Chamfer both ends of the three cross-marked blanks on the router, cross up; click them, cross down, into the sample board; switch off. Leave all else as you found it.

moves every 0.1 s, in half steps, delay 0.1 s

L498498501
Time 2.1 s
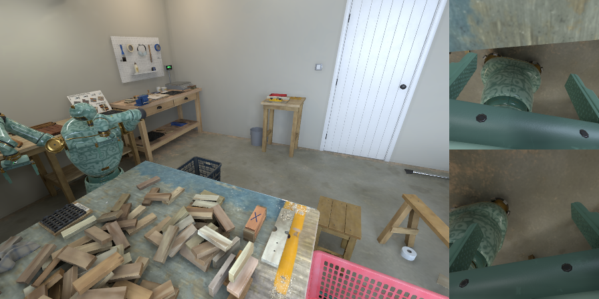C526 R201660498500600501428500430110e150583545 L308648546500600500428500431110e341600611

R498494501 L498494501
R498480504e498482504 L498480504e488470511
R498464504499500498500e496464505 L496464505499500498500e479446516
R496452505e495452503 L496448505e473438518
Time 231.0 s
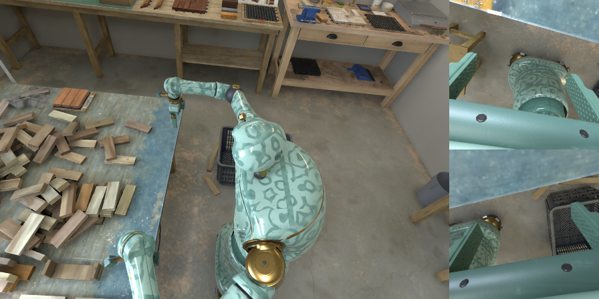C551 R462736484500600500502500600110e534688486 L464723297500600500500500600110e495690236

hold
L503522508500500502500e502508500
L507548519501502504500e502524504
L510576531501502508500e504554514
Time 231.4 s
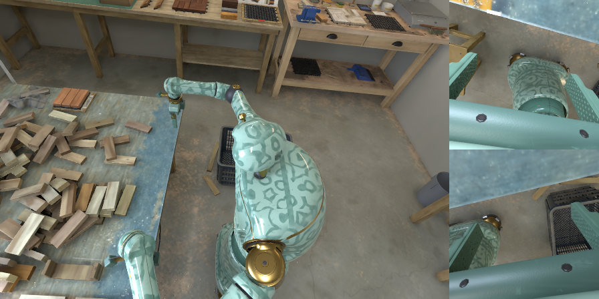C551 R462736484500600500502500600110e534688486 L464724298500600500500500600110e496691236

L513596537499502510500e509582521
L511610537500502516500
L508616533501502524500
L503618526502502532500
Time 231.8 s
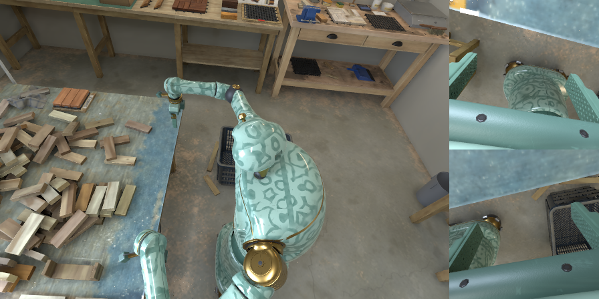C551 R462736484500600500502500600110e534688486 L466744305493600500502501600110e497706240

L499616520503502540500e585616515
L496614513504500544500e600604509
L497606506502500546500e593572500
L499584504501502540500
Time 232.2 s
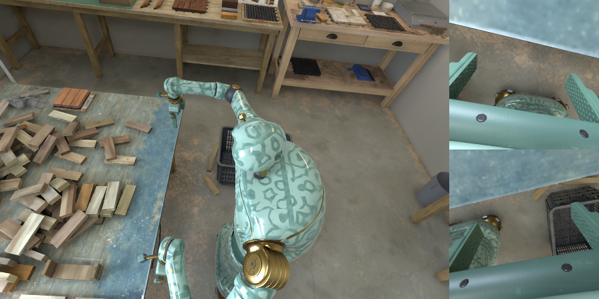C551 R462736484500600500502500600110e534688486 L466769310468595501502500600110e513729244

L498556502502502528500
L498528500502500514500
hold
L500500500500500502500
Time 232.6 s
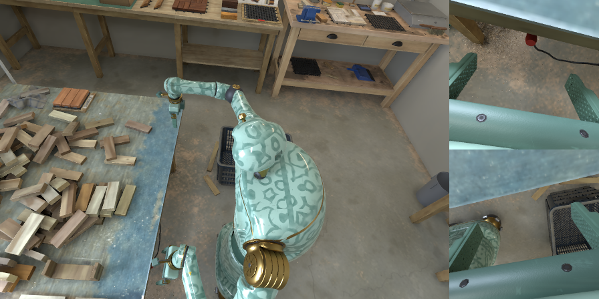C551 R462736484500600500502500600110e534688486 L465782311449586501503500600110e523734243

hold
hold
hold
hold
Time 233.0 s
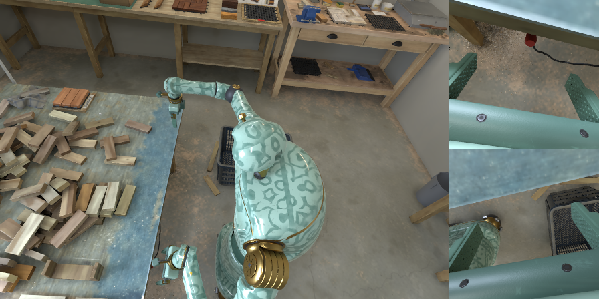C551 R462736484500600500502500600110e534688486 L465782311449586501503500600110e523735243

L490498499500500518460
L478498501502500534460
L470500502503500540460
L464502503503500536460
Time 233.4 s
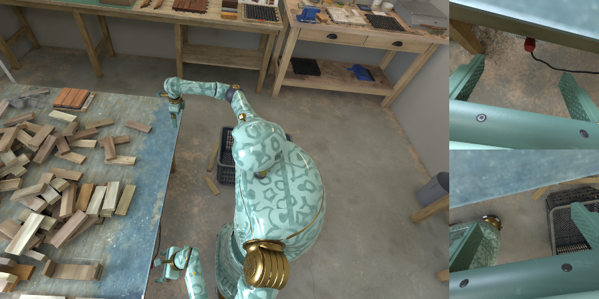C551 R462736484500600500502500600110e534688486 L463782311439579502503500600078e525735243

L466504504502500528465
L470504502500500518500e493500505
L480502501
L490500499501500504478
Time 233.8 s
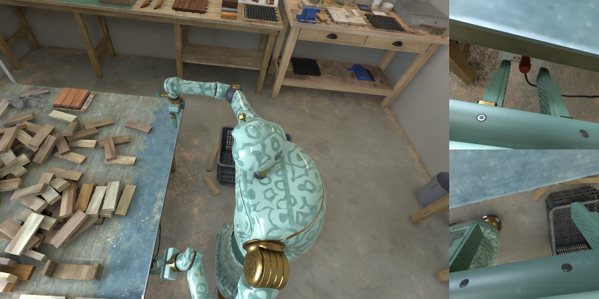C551 R462736484500600500502500600110e534688486 L456784311424565502503500600034e526736244

hold
hold
hold
hold
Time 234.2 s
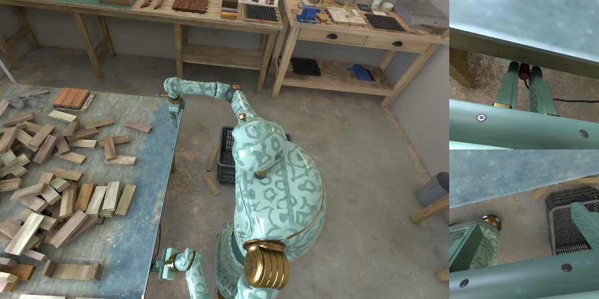C551 R462736484500600500502500600110e534688486 L455784311423564502503500600015e525736244

L504506499
L506514499
L506522499
L502524500
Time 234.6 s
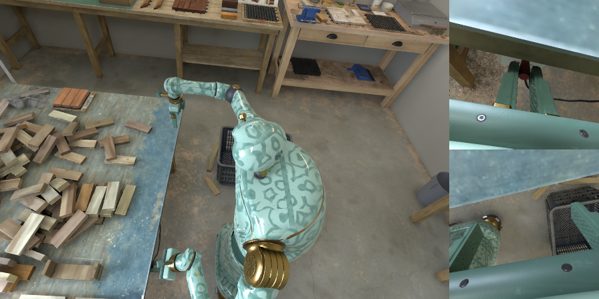C551 R462736484500600500502500600110e534688486 L455785311423564502503500600015e526737244

L498524500
L494522499
L496512499
L498502500500500500518
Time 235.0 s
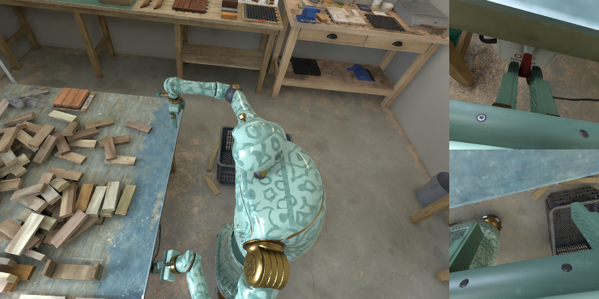C551 R462736484500600500502500600110e534688486 L455790311423564502503500600015e526738246

hold
hold
hold
L506498499500500498500
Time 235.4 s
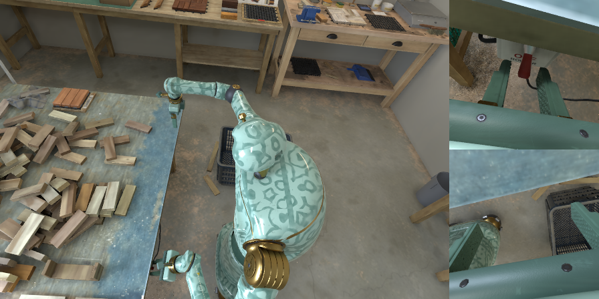C551 R462736484500600500502500600110e534688486 L455791311423564502503500600033e526738246

L526494497498500484500
L550490496498500472540e502490486
L567484489498500470540e509486477
L574480482499500474540e519484471
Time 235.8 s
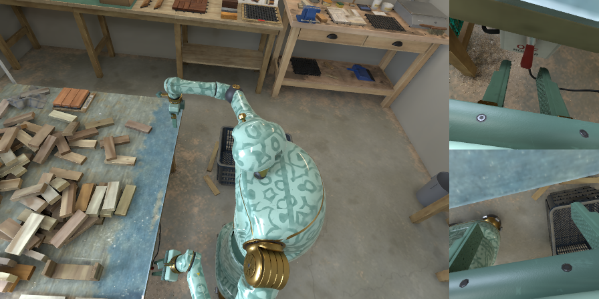C551 R462736484500600500502500600110e534688486 L460790311430572502503500600035e527737244

L565482475500500486540e526484468
L547484474499500496536
L526492481
hold
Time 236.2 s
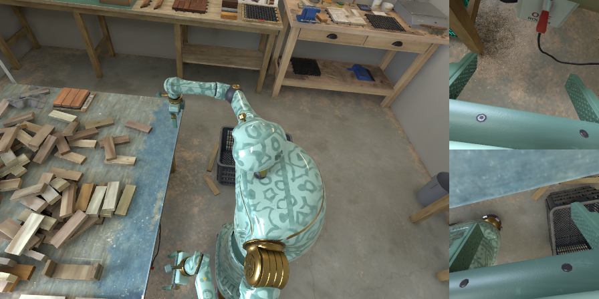C551 R462736484500600500502500600110e534688486 L473786307439579502503500600110e532733238

L502500500
hold
hold
hold
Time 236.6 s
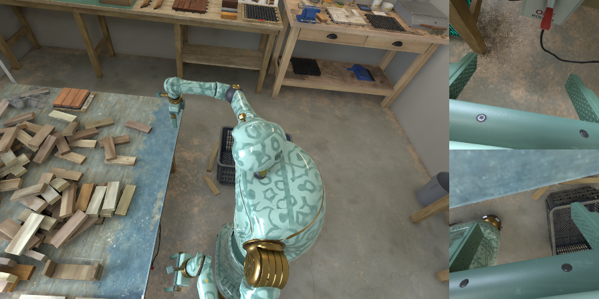C551 R462736484500600500502500600110e534688486 L474786306439579502503500600110e532733237

hold
hold
hold
hold
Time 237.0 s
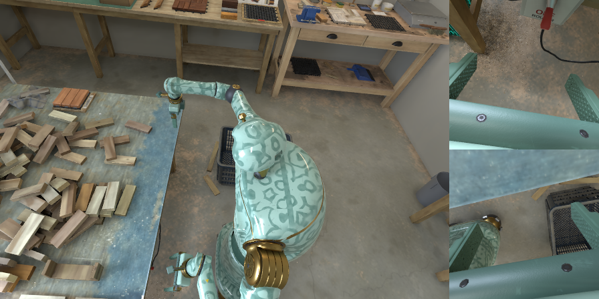C551 R462736484500600500502500600110e534688486 L474786306439579502503500600110e532733237

hold
hold
hold
hold
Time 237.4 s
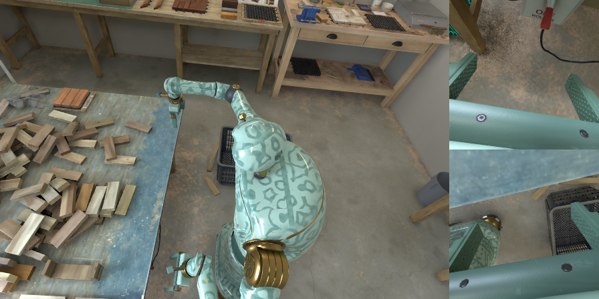C551 R462736484500600500502500600110e534688486 L474786306439579502503500600110e532733237

hold
hold
hold
hold
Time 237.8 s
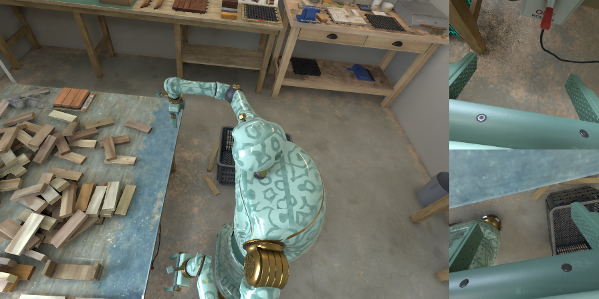C551 R462736484500600500502500600110e534688486 L474786306439579502503500600110e532733237

done
